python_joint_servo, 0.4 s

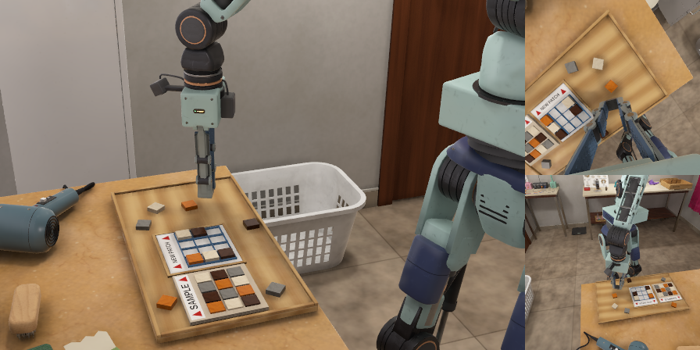R joints 16 50 -27 95 31 42 -14, 462 -308 68, 0 0 -100, -69 -73 0, 23. Torso joints 431. Base. Camera 1099 660 653, -55 -70 -44, -79 62 0
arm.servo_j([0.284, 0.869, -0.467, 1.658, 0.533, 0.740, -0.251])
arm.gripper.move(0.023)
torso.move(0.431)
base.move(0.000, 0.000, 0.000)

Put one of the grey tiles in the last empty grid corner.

arm.servo_j([0.201, 0.855, -0.388, 1.678, 0.460, 0.701, -0.371])
arm.gripper.move(0.020)
